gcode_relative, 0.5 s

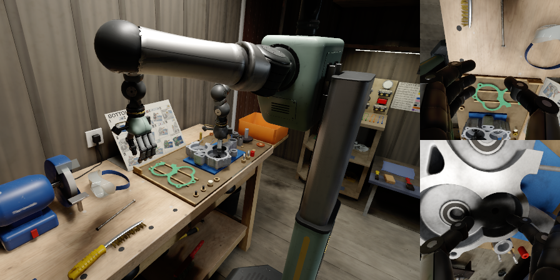R 420 -105 91, 9 -17 -98, 49 -85 20, 48, tips 0 -33 145, 23 101 131, 0 32 147, -23 99 132. L 451 371 232, -1 0 -100, 100 -1 -1, 42, tips 0 31 144, 23 -30 146, 0 -29 146, -23 -29 146. Base. Camera -198 833 632, 54 -74 -40, -80 -60 4

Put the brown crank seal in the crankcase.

T1 G91 G1 X0.5 Y0.1 Z27.3 A0.0 B0.0 C0.0 S47.8
T2 G91 G1 X0.0 Y0.0 Z0.0 A0.0 B0.0 C0.0 S42.1
